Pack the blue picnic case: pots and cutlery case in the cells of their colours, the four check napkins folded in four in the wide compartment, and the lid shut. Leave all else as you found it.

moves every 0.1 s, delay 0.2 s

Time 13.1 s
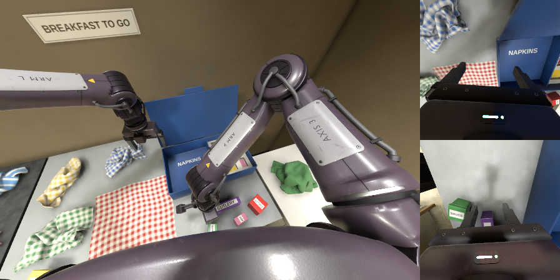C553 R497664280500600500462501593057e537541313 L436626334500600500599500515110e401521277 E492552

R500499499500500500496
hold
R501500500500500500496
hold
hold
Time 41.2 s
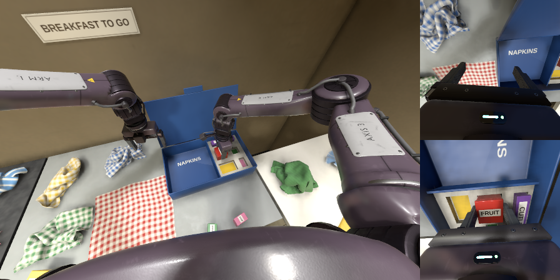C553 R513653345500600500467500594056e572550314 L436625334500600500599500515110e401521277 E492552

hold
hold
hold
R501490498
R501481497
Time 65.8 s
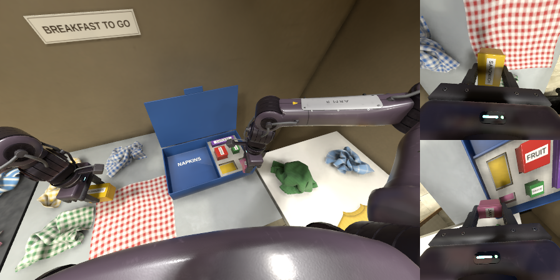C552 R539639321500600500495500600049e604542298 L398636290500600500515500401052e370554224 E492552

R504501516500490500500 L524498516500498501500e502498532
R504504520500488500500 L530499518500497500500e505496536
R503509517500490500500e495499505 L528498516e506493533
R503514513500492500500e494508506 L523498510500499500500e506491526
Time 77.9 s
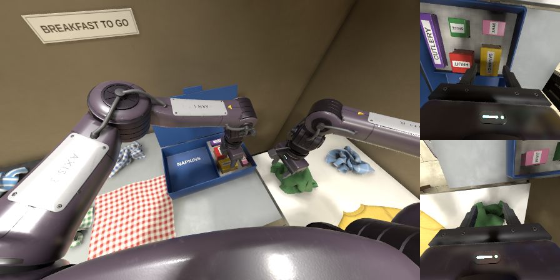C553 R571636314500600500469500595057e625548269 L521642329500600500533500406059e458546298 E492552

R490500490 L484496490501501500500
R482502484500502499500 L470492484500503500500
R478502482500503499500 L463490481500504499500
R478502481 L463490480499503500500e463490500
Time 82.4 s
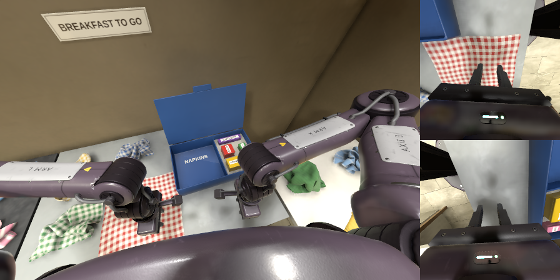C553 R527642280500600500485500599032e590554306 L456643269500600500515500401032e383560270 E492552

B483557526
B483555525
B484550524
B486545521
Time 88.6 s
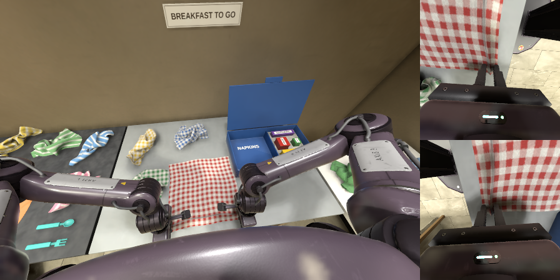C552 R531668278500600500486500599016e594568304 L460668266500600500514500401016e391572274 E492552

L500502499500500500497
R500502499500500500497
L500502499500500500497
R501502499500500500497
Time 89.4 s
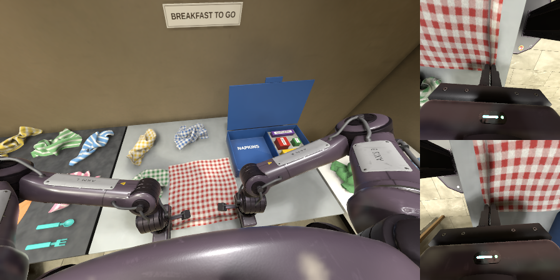C552 R531668278500600500485500599002e595568304 L460668266500600500514500401002e391572274 E492552

R501502499
L500502499499500500507
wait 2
R501503499
hold
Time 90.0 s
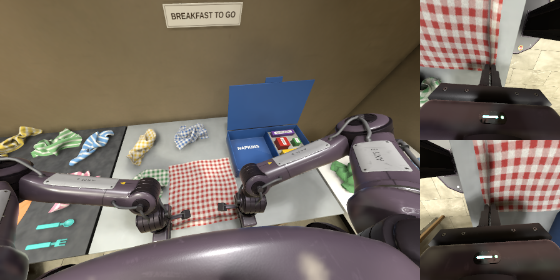C552 R532668278500600500485500599002e595568304 L460668266500600500514500401002e391572274 E492552

hold
R501502499
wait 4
R500493502 L498493502501499501490
R498483506500501499500 L497483505
R497480509 L498480509
R498482510 L498482510
R499484512 L498484512
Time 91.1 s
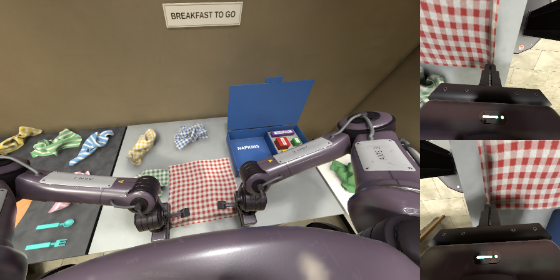C552 R531664279500600500486500599002e594566304 L459664267500600501515501401002e390570274 E492552

R498485513 L498485513
R498485513 L498485513e499481504
R498486514 L498485514e501476506
R499487515 L498487515e500482503
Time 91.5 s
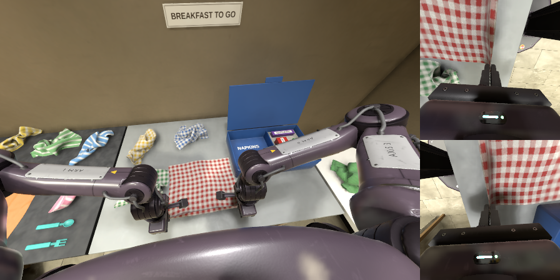C552 R530657285500600500486500599002e595561305 L458657273500600500515500401002e389565274 E492552

R498488516 L498488516e499487501
R497488517 L497488517e500485501
R498488518 L497489517e501482503
R498490518e501494500 L498490517e502484502
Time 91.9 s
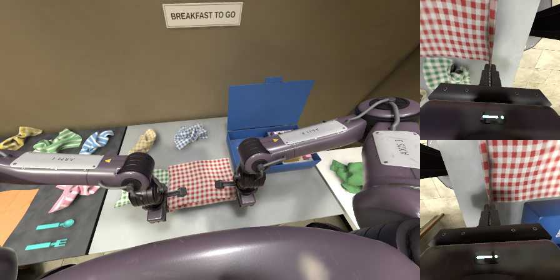C552 R529651292500600500486500599002e596556305 L457651280500600500515500401002e389556275 E492552

R498491517500500500500e495482503 L498490518
R498492517e493480504 L497492518
R497494518 L497495517
R498497517 L498496517
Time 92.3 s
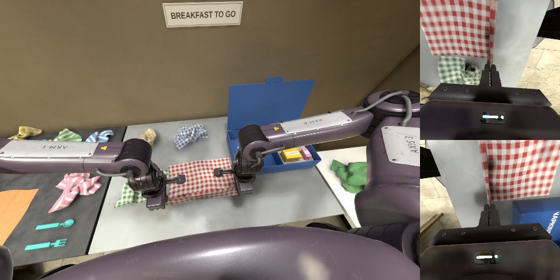C553 R528647300500600500486500599002e595551305 L456646288500600500515500401002e389549276 E492552

R498496517 L498496518
R498496517 L498496517
R498497516 L497496516
R499498510 L498498509
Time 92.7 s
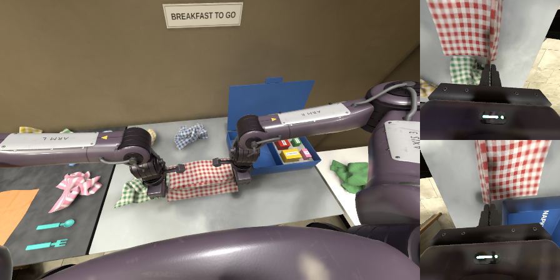C552 R527645308500600500486500599002e594548306 L455645296500600500515500401002e390548276 E492552

hold
hold
hold
hold
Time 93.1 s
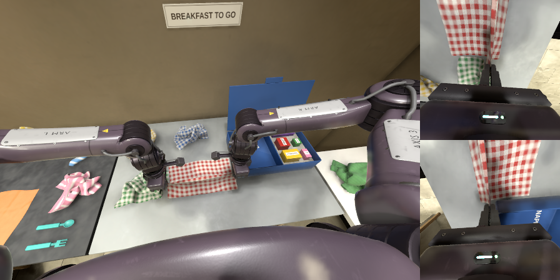C553 R526644313500600500486500599002e594548306 L454644301500600500515500401002e391548276 E492552

R500500499
hold
hold
hold
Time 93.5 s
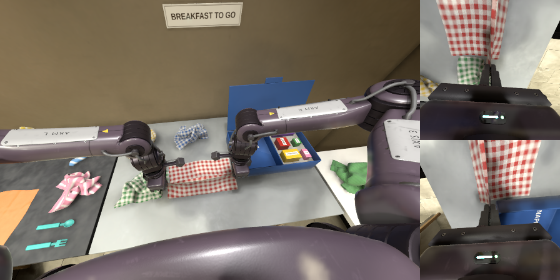C553 R526644313500600500486500599002e594548306 L454644301500600500515500401002e390548277 E492552

hold
R500500501 L500500501
R499503510 L498503510
R498506519 L497506520
R497507523 L497508523
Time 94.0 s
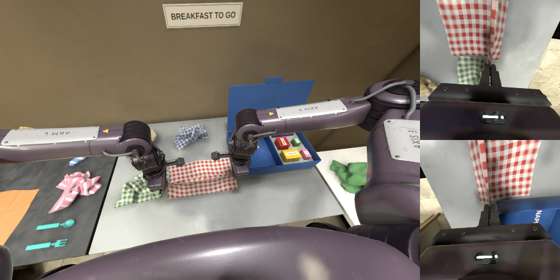C552 R526644313500600500486500599002e593548306 L454644301500600500515500401002e391548277 E492552

R497508523500499501500e490500505 L497508522
R498509519e492501504 L497509519500500500500
R498510516 L498511515e507503507
R498511514 L498512513
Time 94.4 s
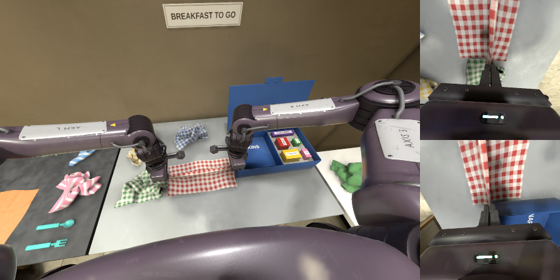C553 R525648323500600499485501599002e590548308 L453647311500600500515500401002e393549279 E492552

R498512513 L498512513
R499514512 L498513513
R499513512 L498513513
R498513511 L498514511
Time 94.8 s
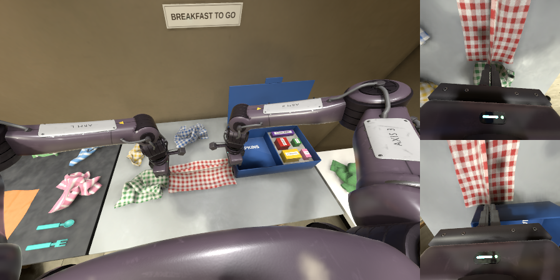C553 R524653330499600499485501599002e587551310 L452653318500600500515500401002e396552282 E492552

R499514510 L499514510
R499514509 L499513508
R499513508 L499512507
R499510506 L499511505
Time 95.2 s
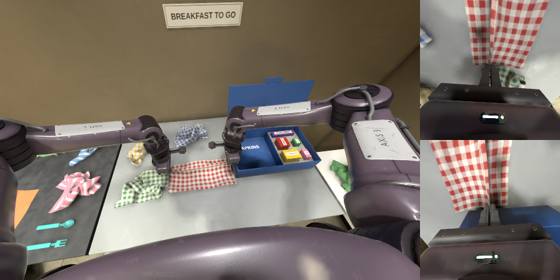C553 R523660335499600499485501599002e583554311 L451660323500600500515500401002e399555284 E492552

R499508503 L499509504
R500507502 L499507502
R500506501 L500506501
R500503500
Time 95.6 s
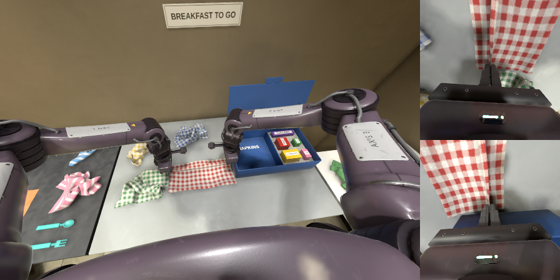C553 R522665338499600499485501599002e580557312 L450665326500600500515500401002e401558285 E492552

L500501499
hold
hold
R500500499500500500520 L499499499500500500520
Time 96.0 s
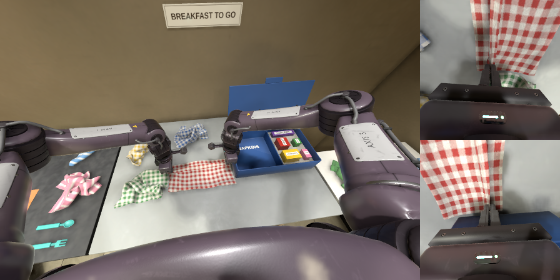C553 R522667339499600500485500599002e580558312 L450667327500600500515500401002e402559286 E492552

hold
hold
R501499499
hold
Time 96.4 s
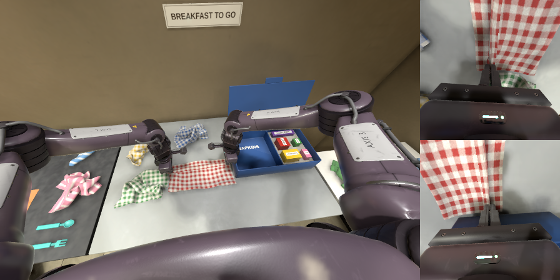C553 R522667339499600499485501599002e580558312 L450667327500600500515500401002e402559286 E492552

hold
hold
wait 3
R500492499 L501492500
R499485499501501499500 L500485500
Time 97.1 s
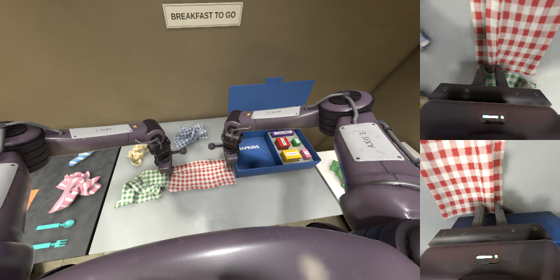C553 R522667339499600499485500599022e580558312 L450667327500600500515500401022e402559286 E492552

R499481499 L500481500
R500478498 L500478499500501500500
R501472497 L500471498e496484499
R501465496 L500466496e495480497
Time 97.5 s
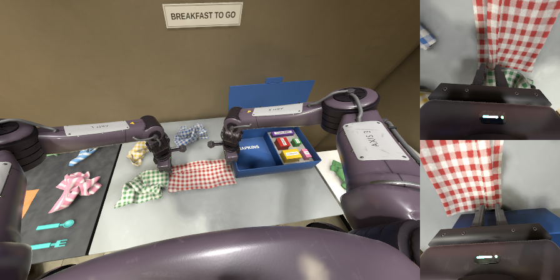C553 R522662339500600500486500599022e581556312 L450662327500600500515500401022e400556285 E492552

R500460495 L501461495
R500461495 L501461495
R501477496 L500476496
R501493498
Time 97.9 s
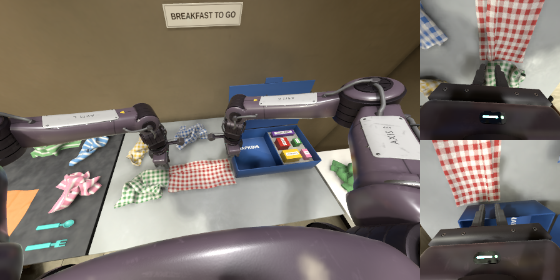C553 R522647338500600501486499599022e584548310 L450647326500600500514500401022e398548283 E492552

hold
hold
R500513492 L502513492
R500525485e497510502 L505525485
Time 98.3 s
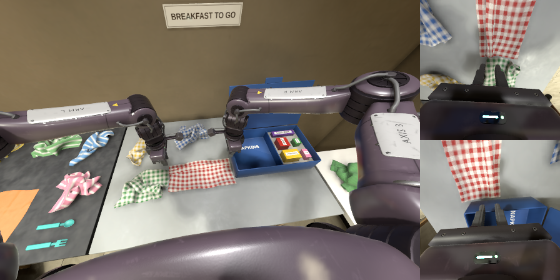C553 R522641337500600500486500599022e586546310 L450641326500600500514500401022e397546282 E492552

R500530483 L505530483500499499500
R501529484 L505530483
R501529484 L505530483e504515503
R501529485 L505528485e506514504
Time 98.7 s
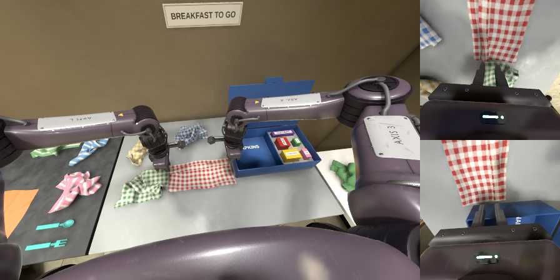C553 R522650333500600500486500599022e585549310 L452650321500600500514500401022e396551282 E492552

R500523491 L503522491e506511504
R500515498 L500516498e505509503
R500512501 L499513501
R500512501 L500512501
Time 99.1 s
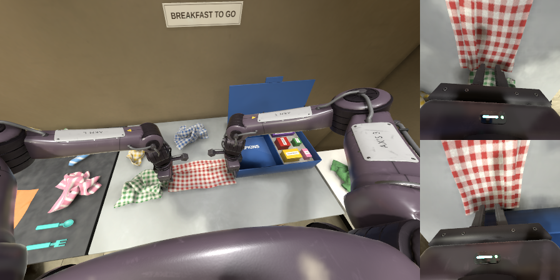C553 R523662327500600500486500599022e585556310 L454662315500600500515500401022e398556283 E492552

R500507502 L500507502
R499502505 L499501505
R499499506 L499499506
R499499506 L498499506
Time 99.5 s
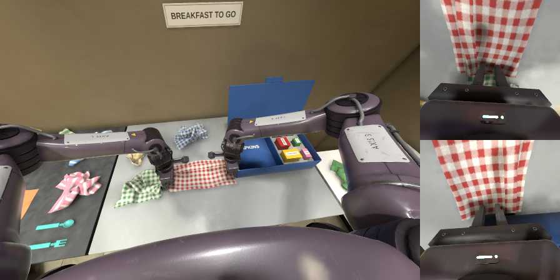C553 R523667328500600500486500599022e583559311 L454667316501600500515499401022e399559284 E492552

R499499508 L498499508
R499499509 L498499509
R499499510 L497500510
R499499510 L498499510
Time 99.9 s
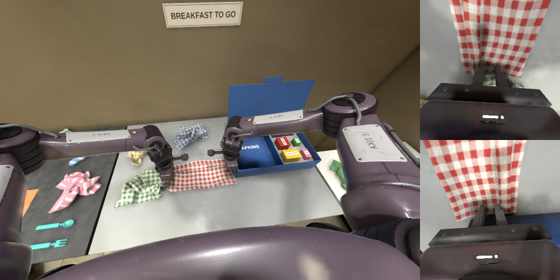C553 R522667332500600500486500599022e582559311 L453667320501600500514500401022e400559285 E492552

R499499510 L498499510
R499499510 L498499510
R499499510 L497499510
R499499510 L497499510
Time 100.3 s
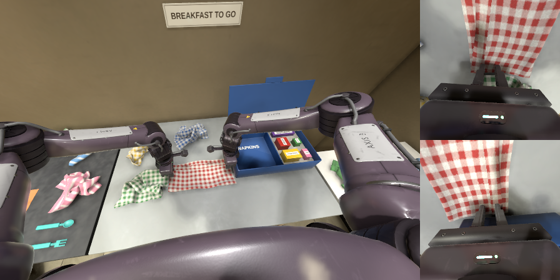C553 R521667336500600500486500599022e580559312 L452667324501600500515499401022e401559285 E492552

R500500510e491497503 L498500510
R500500510e491498503 L498500509
R499499510 L497499509
R499499510 L497499510
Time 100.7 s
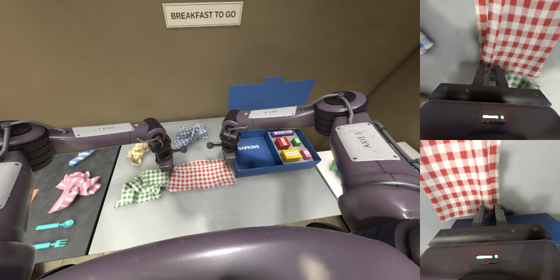C553 R521667341500600500486500599022e577558313 L451667329501600500514500401022e403559287 E492552

R499499510 L498499510
R499500510 L498499510
R499499510 L498499510
R499499510 L497499509
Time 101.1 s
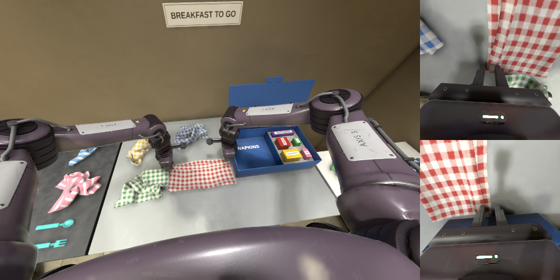C553 R520667346500600500486500599022e575558313 L449667334501600500515500401022e405559288 E492552

R499499509 L497499509e509498505
R499499509500500500500 L498500510
R500499510 L498499510
R500499510 L498499509
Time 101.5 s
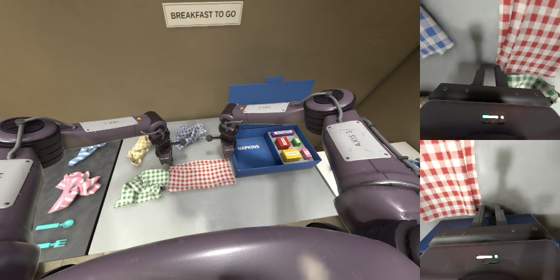C553 R520667351500600500486500599022e572559314 L448667339501600499515499401022e408559289 E492552

R499496507 L498495506
R500492503 L499492503
R500490501 L500490502
R500489500 L500489500
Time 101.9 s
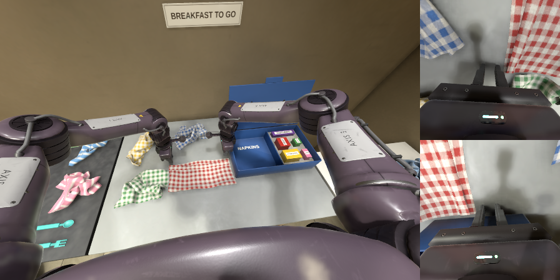C553 R519667355500600500486500599022e569559314 L447667343501600500515499401022e410559290 E492552

R501482497 L500482496
R501473494 L500473493
R501469492 L501469492
R501469491 L501470491
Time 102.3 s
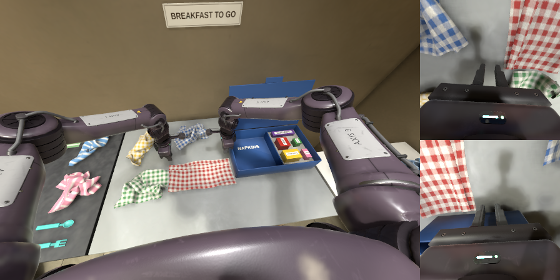C553 R520661356500600500486500599022e571556314 L447661343501600500515500401022e409556290 E492552

R501470491e506483498 L501470491
R502473492 L500472492e497483497
R501483495 L501482495e499489499
hold
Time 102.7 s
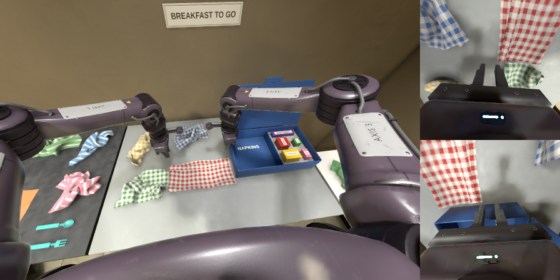C553 R520648353500600500486500599022e576548313 L447648340501600500515500401022e404549287 E492552

R500500499
hold
R500500496 L501500496
R503504480 L503505482
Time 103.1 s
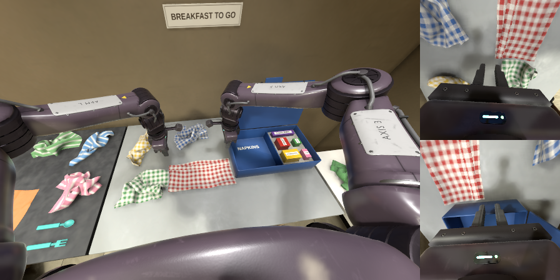C553 R520644352500600500486500599022e577546313 L448644339501600500515500401022e403547287 E492552

R506510464 L506510466
R507512457 L508512459
R507512457 L508512460
R507513458499500501500 L508514461e493506494
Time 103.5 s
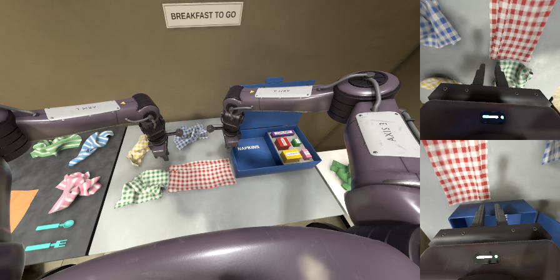C553 R522646344500600500486500599022e581547311 L449647332501600500515500401022e400548284 E492552

R507514459 L507514461
R506514461 L507513464
R505513464e505506497 L506513467
R504513472 L505514474
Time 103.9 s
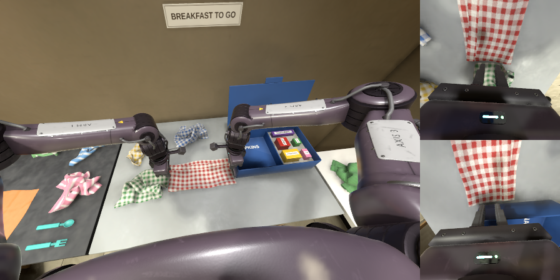C553 R525652325499600500486500599022e589551308 L453652315501600500515500401022e395551281 E492552

R503513482 L503514482
R502514488 L502514488
R501514492 L501513492500501501500
R501512495 L500512495
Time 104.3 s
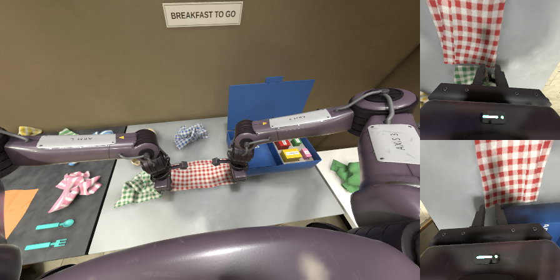C552 R527658314499600500486500599022e592554307 L455658304501600500515500401022e394555280 E492552

R501510496 L500511496500500500500e505504503
R500510498 L500510497
R500509499 L500508499
R500505499 L500505500
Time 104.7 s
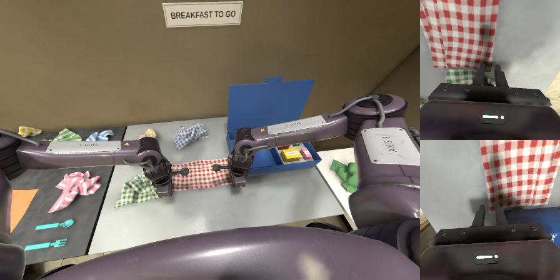C553 R527664311499600499486501599022e591557307 L455664301500600500514500401022e395558280 E492552

hold
hold
hold
R500500499 L500500499
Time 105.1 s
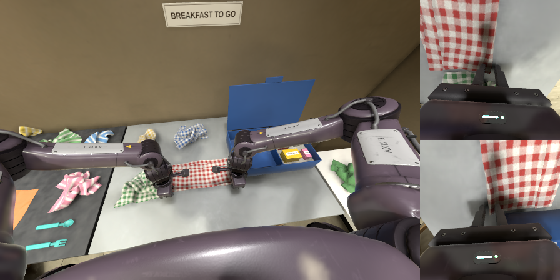C553 R527666311499600499486501599022e591559307 L455667301500600500514500401022e395559281 E492552

R500501499 L500501499
R500502499
R500502499 L500501499
R500502499
hold
